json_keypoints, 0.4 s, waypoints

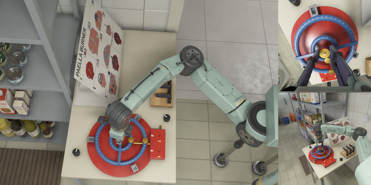R 733 87 89, 0 0 -100, -17 -99 0, 29. Camera 628 482 1323, 5 -44 -90, -99 -15 3
{"arm": {"points": [733.3, 86.5, 209.0, 737.6, 110.9, 89.0, 729.2, 62.5, 88.9]}}

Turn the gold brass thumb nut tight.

{"arm": {"points": [733.2, 86.6, 209.1, 742.2, 91.4, 89.1, 724.5, 82.0, 89.1]}}
